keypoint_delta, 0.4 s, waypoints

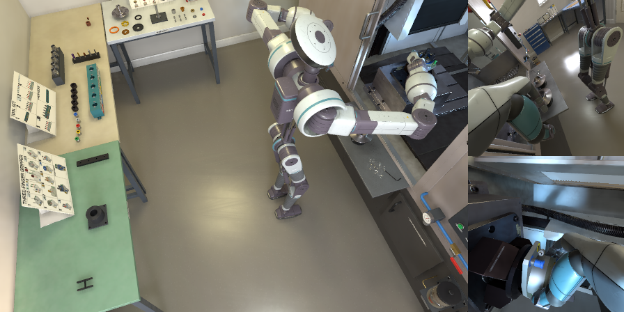R 1087 1504 1599, 83 46 33, -37 -1 93, 85, tips 25 8 154, 31 113 155, 6 115 155. L 528 1612 1705, 1 100 1, -34 -1 94, 19, tips 22 -31 153, 24 -86 155, 9 -55 93. Base. Camera 1805, -4 84 53, 100 5 0

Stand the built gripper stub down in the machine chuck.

R499496499494500515505500487t502529498i499481500m500491500 L500492500505500496502500505t500500500i499501500m499500500 B500500500
